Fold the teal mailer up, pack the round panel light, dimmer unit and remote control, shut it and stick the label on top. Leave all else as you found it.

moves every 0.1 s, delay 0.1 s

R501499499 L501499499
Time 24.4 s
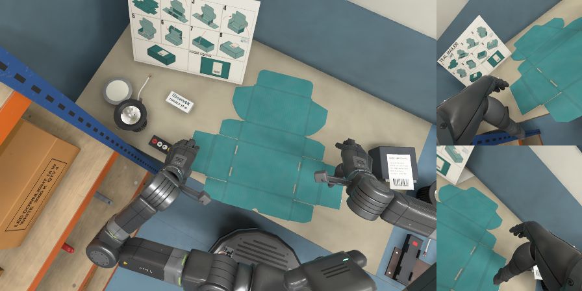C577 R584701284500600500532500595096t515488623i521606624m504606625r487607622l472604602e649666229 L479718287500600500468500405096t515512623i521394624m504394625r487393622l472396602e422718228

R500497498 L500497498
R500492497e498496500 L500492498e500496500
R500484497501500500500e498490498 L500485497501500500500e500489499
R500478497e497484495 L500478497e499481497
R500476497501500500500e496480494 L500476497501500500500e498476496
R500473498e495478493 L501472499e498471497
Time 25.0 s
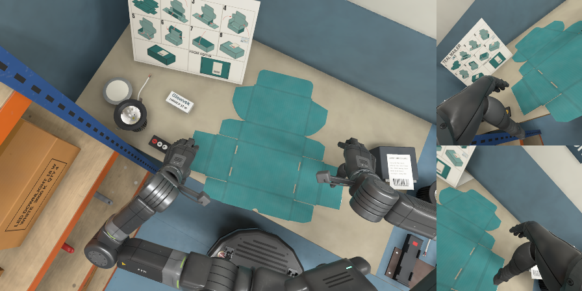C577 R584696284500600501532499595096t515488623i521606624m504606625r487607622l472604602e648662228 L478713286500600500468501405096t515512623i521394624m504394625r487393622l472396602e422714228

R501471499e495477493 L501471499e498470497
R501473499e495477493 L501472499e498470495
R501474498e495475492 L501474499e498470493
R501476498e495475492 L501475499e497470492
R501476499501500500500e495475492 L501476499e497471492
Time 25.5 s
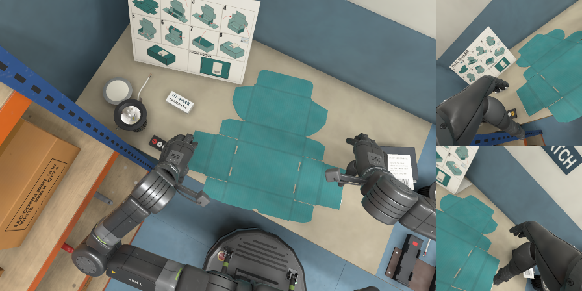C577 R584682283500600501532499595096t515488623i521606624m504606625r487607622l472604602e646650224 L478699286500600501468501405096t515512623i521394624m504394625r487393622l472396602e421699226

R501476500e495475493 L500474499e497470493
R501475500e495475493 L501474499e497469493
R501475499500500500500e495475493 L501475499e497469493
R501476499e495476494 L501476499e498470494
R501476499e495477494 L501476499e498471494
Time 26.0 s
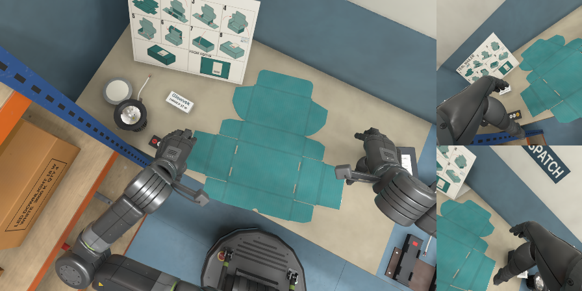C577 R584672283500600501532499595096t515488623i521606624m504606625r487607622l472604602e644638220 L478688286500600501468501405096t515512623i521394624m504394625r487393622l472396602e419683223

R501479499e496478495 L501477500e498472494
R501478499e496477495 L501477500e498471494
R501476500e495476495 L501475499e498470495
R501477500e495478496 L501477499e498472495
R501479499e496479496 L501478499e498474496
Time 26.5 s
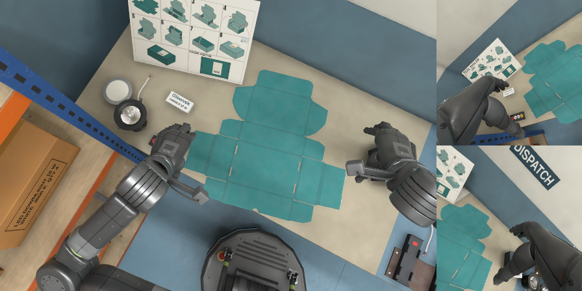C577 R584659284501600501532499595096t515488623i521606624m504606625r487607622l472604602e642626217 L478676287500600501468501405096t515512623i521394624m504394625r487393622l472396602e418667220

R501480499e496480497 L501479500500500500500e499475496
R501479500499500501500e496480497 L501478500e499474496
R501480500e496481498 L501480500e499475497
R501483500e497482498 L501483500e499478497
R501488500e498484499 L501486500500500500500e499482497
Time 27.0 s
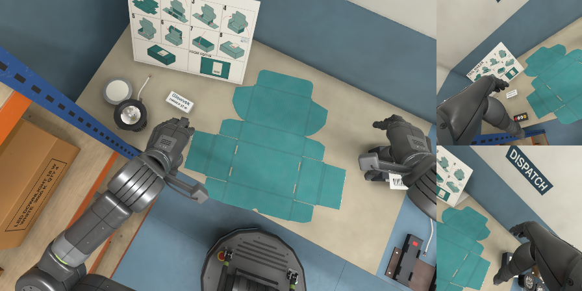C577 R584649284500600500532500595096t515488623i521606624m504606625r487607622l472604602e641616215 L478666287500600500468500405096t515512623i521394624m504394625r487393622l472396602e418653218

R501492500e499489500 L501491499e499489499
Re499497501 Le501497499
hold
hold
L501497500500500500500
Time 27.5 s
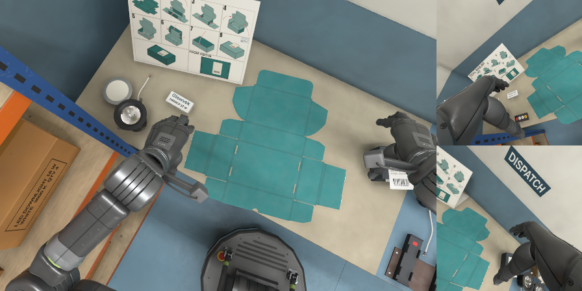C577 R584646284500600500532500595096t515488623i521606624m504606625r487607622l472604602e640612215 L479663287500600500468500405096t515512623i521394624m504394625r487393622l472396602e417648218

hold
hold
Le502507503
hold
L501498499e504515507
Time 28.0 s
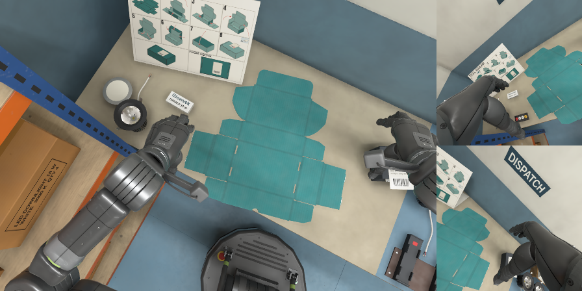C577 R584646284500600500532500595096t515488623i521606624m504606625r487607622l472604602e640612215 L478663287500600500468500405096t515512623i521394624m504394625r487393622l472396602e418648218

Le506520510
Le509527514
Le512529516
L501499499e516532519
Le520533521
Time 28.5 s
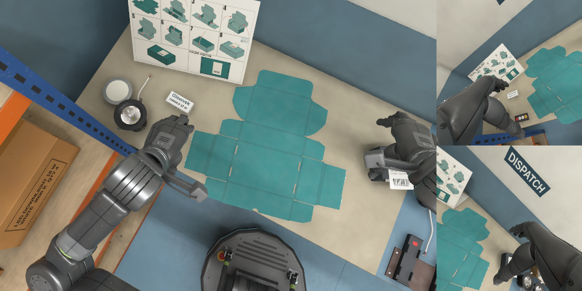C577 R584646284500600500532500595096t515488623i521606624m504606625r487607622l472604602e640612215 L478662287501600500468500405096t515512623i521394624m504394625r487393622l472396602e421659223

Le523533522
Le526530522
Le527527521
Le520518515
hold
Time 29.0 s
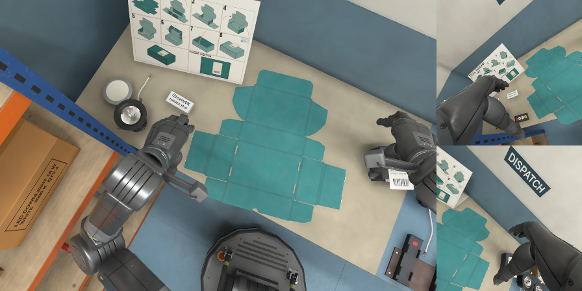C577 R584646284500600500532500595096t515488623i521606624m504606625r487607622l472604602e640612215 L479662287501600500468500405096t515512623i521394624m504394625r487393622l472396602e433674234

hold
R501498498
hold
hold
L501499500
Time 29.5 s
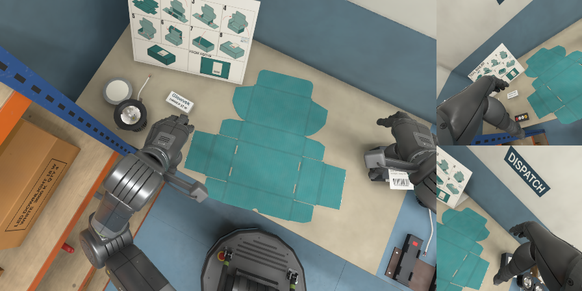C577 R584646284500600500532500595096t515488623i521606624m504606625r487607622l472604602e640612215 L479662287500600500468500405096t515512623i521394624m504394625r487393622l472396602e435676236

L502503506500499499500
L505510517500497496500e510511504
L508521531499494493500e520521508
L512533544499492492500e527528509
L517546552498491493500e534532509
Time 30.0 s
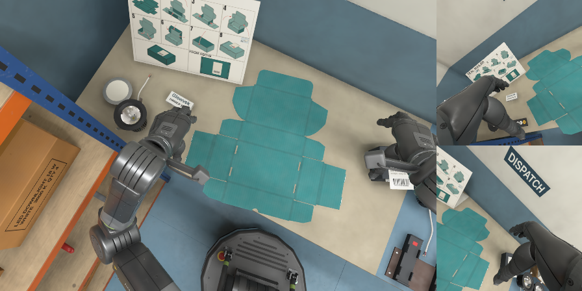C577 R584646284500600500532500595096t515488623i521606624m504606625r487607622l472604602e640612215 L481668296507600499473501404096t515512623i521394624m504394625r487393622l472396602e439680237

L522559554497490495500e540535508
L527571552497490498500e547537506
L532579546497491502500e550536503
L536580535497493505500e550532500
L538576524498496508500e547528497
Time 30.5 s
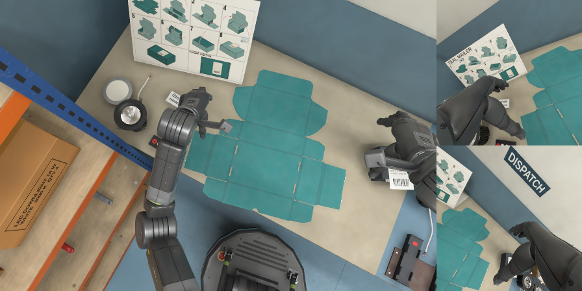C577 R584646285500600500532500595096t515488623i521606624m504606625r487607622l472604602e640612215 L493702321512599494488495401096t515512623i521394624m504394625r487393622l472396602e459697241

L537566514499499509500e542522495
L532551507499501508500e534516495
L523535503500501506500e524510496
L513518501e513506498
L505506499501500502500
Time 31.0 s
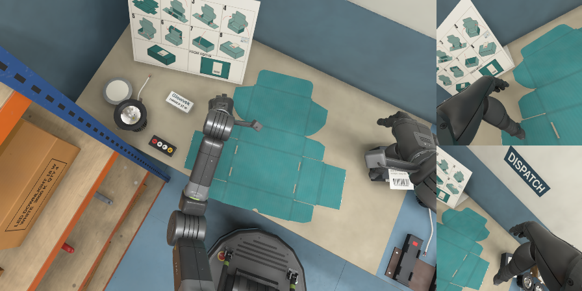C577 R584646284500600500532500595096t515488623i521606624m504606625r487607622l472604602e640612215 L508729327500600491490491401096t515512623i521394624m504394625r487393622l472396602e478706240

hold
hold
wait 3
L501498499
L501497498
hold
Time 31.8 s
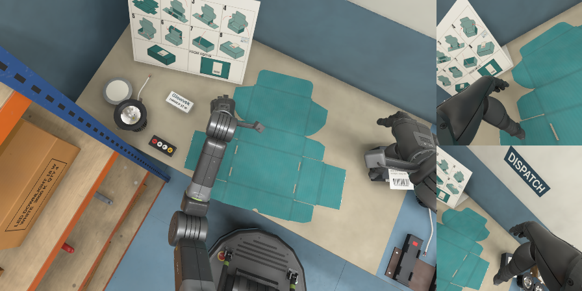C577 R584646284500600500532500595096t515488623i521606624m504606625r487607622l472604602e640612215 L509730327499600491490491401096t515512623i521394624m504394625r487393622l472396602e479707239

hold
hold
B499501499
B493507495
B483517488
B473528480
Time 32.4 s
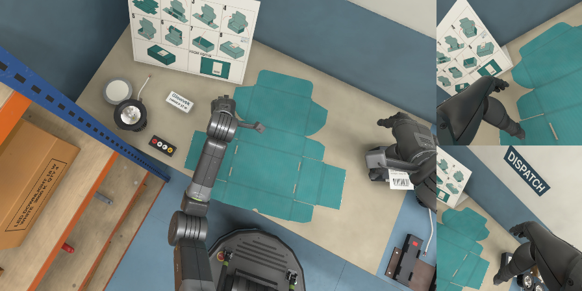C577 R584646284499600500533501595096t515488623i521606624m504606625r487607622l472604602e639612214 L509730327499600491489491401096t515512623i521394624m504394625r487393622l472396602e479707239

B465537473
B459543470
B456546468
B458545468
B461542470
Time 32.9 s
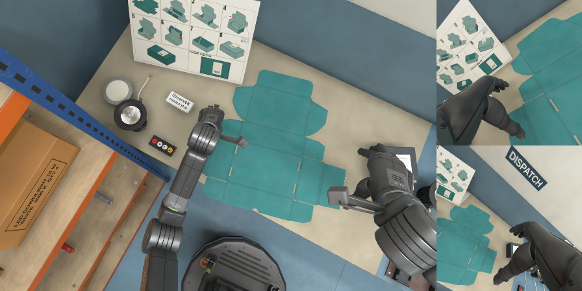C577 R569646267500600500542500591096t515488623i521606624m504606625r487607622l472604602e620612194 L498729317498600492480492402096t515512623i521394624m504394625r487393622l472396602e462707234

B468535475
B476526481
B486515489
hold
hold
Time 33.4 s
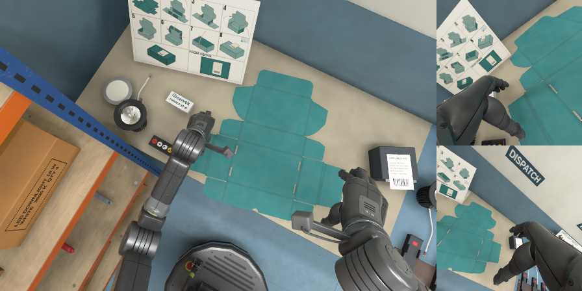C577 R558646257500600500548500588096t515488623i521606624m504606625r487607622l472604602e602612179 L491729313498600492473492404096t515512623i521394624m504394625r487393622l472396602e448707232

hold
hold
hold
hold
hold
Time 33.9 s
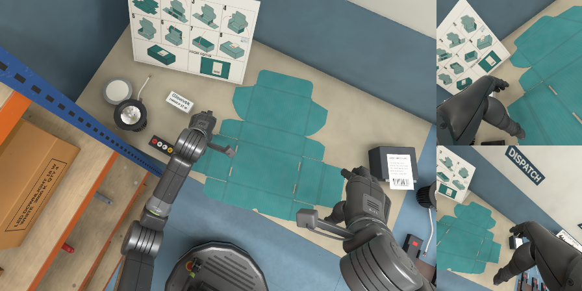C577 R559646258500600500548500588096t515488623i521606624m504606625r487607622l472604602e602612179 L492729313497600492473491404096t515512623i521394624m504394625r487393622l472396602e448707232

hold
hold
hold
hold
R498499499500500501500
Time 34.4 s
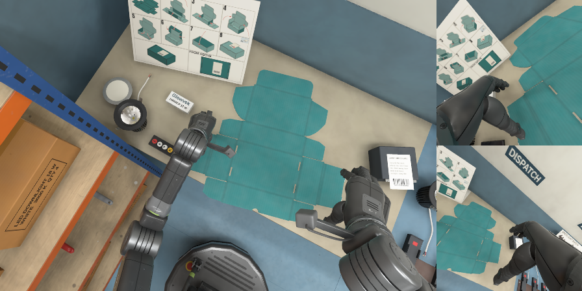C577 R559646258500600500548500588096t515488623i521606624m504606625r487607622l472604602e602612179 L492729313498600492473491404096t515512623i521394624m504394625r487393622l472396602e448707232

R495502500500501504500
R490506503500501510500
R483510505500502516500e501510505
R476512508500504522500e501511505
R470513510499506528500e501514506
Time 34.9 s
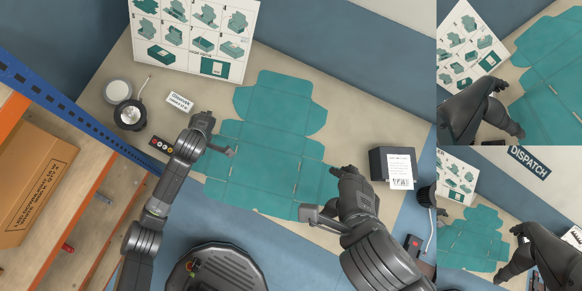C577 R553649260484599500549508587096t515488623i521606624m504606625r487607622l472604602e602615181 L492729313498600492473491404096t515512623i521394624m504394625r487393622l472396602e448707232

R465513511498509534500e502521508
R461509513497511539500e502525509
R459505515494515545500e503529508
R460499518491518550500e501532509
R464494522487522556500e501537509
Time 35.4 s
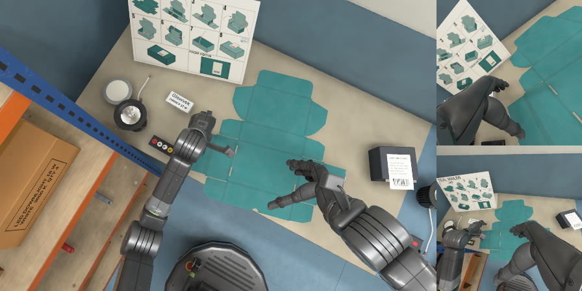C577 R532653267428569503548546575096t515488623i521606624m504606625r487607622l472604602e603624185 L492729313498600492473491404096t515512623i521394624m504394625r487393622l472396602e448707232

R472488528484525559500e499539509
R484484533480528564500e500542506
R499483539475530567500e499544503
R518488545471532570500e497548502
R537498549467533572500e494548502
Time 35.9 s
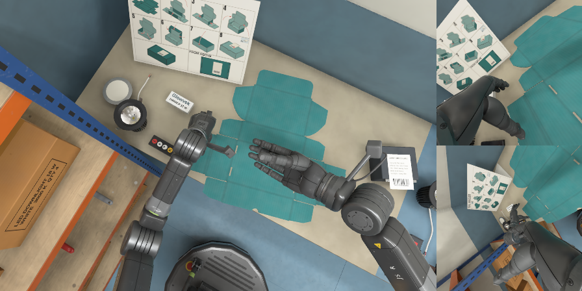C577 R522643286410479538494593537096t515488623i521606624m504606625r487607622l472604602e602644188 L492729313498600492473491404096t515512623i521394624m504394625r487393622l472396602e448707232

R555515550465534575500e494549498
R571535549463536577500e492550495
R581558541462536578500
R582569530464535580500
R568556519470533582500
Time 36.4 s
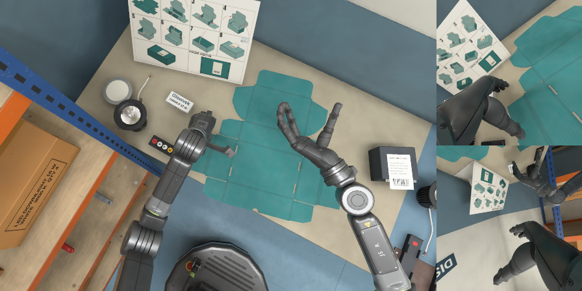C577 R557658311508463593409536522096t515488623i521606624m504606625r487607622l472604602e599667187 L492729313498600492473491404096t515512623i521394624m504394625r487393622l472396602e448707232

R545525511477528584500
R525503505483524584500
R516499501484521580500
R513506498483520573500
R511511496482518565500
